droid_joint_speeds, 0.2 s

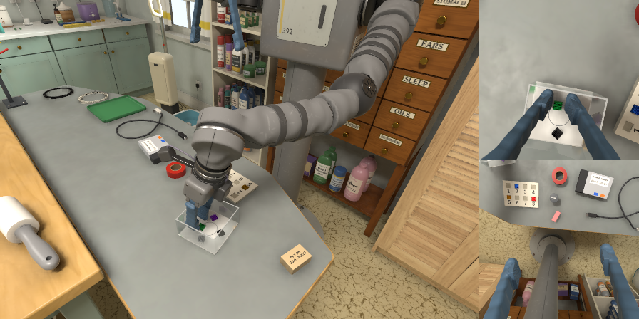R joints 101 36 -75 118 -119 132 -147, 400 -115 332, 0 0 -100, 8 -100 0, 124. L joints 63 4 -46 43 87 -104 -25, 693 53 30, 3 -26 -97, -99 -11 0, 19. Camera 977 344 495, -67 -44 -60, -56 83 3

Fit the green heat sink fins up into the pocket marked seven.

[0.00, 0.00, 0.00, 0.00, 0.00, 0.00, 0.00, 0.00, -0.02, -0.02, 0.00, -0.08, -0.06, 0.09, -0.09, 0.84]
